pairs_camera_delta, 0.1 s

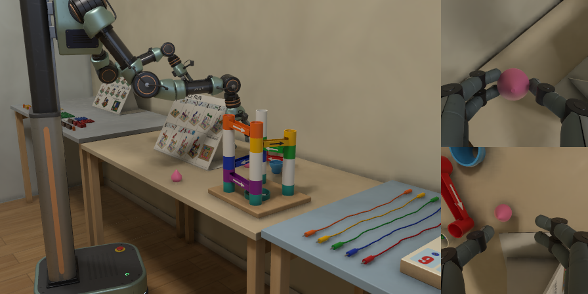R 77 -23 1788, 18 91 37, -81 35 -47, 52, tips 0 -35 146, 12 34 147, -12 34 146. L -143 -288 2292, 51 83 21, -8 29 -95, 32, tips 0 25 145, 12 -24 146, -12 -25 146. Base. Camera 566, -1 -96 -26

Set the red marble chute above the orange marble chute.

R: position x=+3 y=+3 z=+0 rotation rx=+0.0 ry=-0.1 rz=+0.2 grip=+1 thumb thumb_x=+0 thumb_y=+0 thumb_z=+0 index index_x=+0 index_y=+0 index_z=+0 middle middle_x=+0 middle_y=+0 middle_z=+0 | L: position x=+4 y=+1 z=-1 rotation rx=+0.0 ry=-0.1 rz=+0.3 grip=-15 thumb thumb_x=+0 thumb_y=-11 thumb_z=-3 index index_x=+0 index_y=+9 index_z=-3 middle middle_x=+0 middle_y=+9 middle_z=-3 | base forward=+31 left=-23 turn_left=+2.3
